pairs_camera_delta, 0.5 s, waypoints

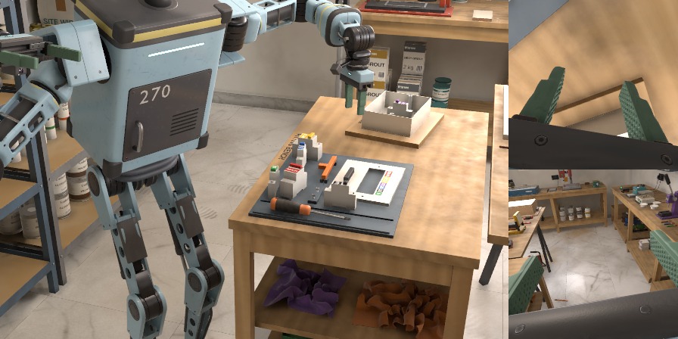R -370 -204 1250, 91 23 -35, -41 25 -88, 110. L 299 -186 2018, 1 91 42, -40 -38 83, 57. Base. Camera 1678, -1 -90 -43

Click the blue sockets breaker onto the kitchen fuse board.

R: position x=+0 y=+0 z=+0 | L: position x=-144 y=+63 z=-121 rotation rx=+0.2 ry=+29.0 rz=+13.1 | base forward=+0 left=+0 turn_left=+0.0
